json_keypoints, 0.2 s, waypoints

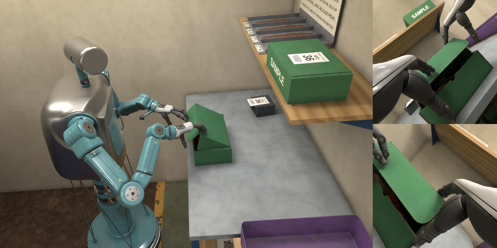R 508 -86 1011, 44 17 -88, 82 31 47, 96, tips 15 -12 123, 21 107 124, 4 106 125. L 439 96 979, 55 -27 -79, -70 35 -62, 96, tips 15 12 123, 21 -105 124, 4 -107 125. Base. Camera 446 -1170 1901, 2 80 -60, 99 -9 -8
{"right": {"points": [454.9, -106.8, 1116.6, 460.0, -104.6, 983.4, 555.6, -68.3, 1038.3], "thumb": [14.9, -11.8, 123.1], "index": [21.3, 106.9, 123.7], "middle": [4.1, 106.1, 125.5]}, "left": {"points": [372.9, 129.1, 1072.9, 398.4, 116.4, 942.7, 480.1, 75.8, 1014.3], "thumb": [15.4, 12.1, 122.7], "index": [21.1, -104.9, 124.5], "middle": [4.0, -107.2, 125.3]}, "base": [0.0, 0.0, 0.000]}

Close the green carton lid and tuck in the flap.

{"right": {"points": [453.1, -107.1, 1115.8, 457.9, -105.0, 982.6, 553.6, -68.7, 1037.2], "thumb": [15.1, -11.0, 123.3], "index": [21.4, 105.8, 124.5], "middle": [4.1, 106.3, 125.5]}, "left": {"points": [382.5, 129.4, 1054.6, 407.5, 116.6, 924.4, 489.4, 75.9, 995.7], "thumb": [15.3, 12.3, 123.7], "index": [21.0, -105.3, 124.5], "middle": [4.1, -105.9, 125.6]}}
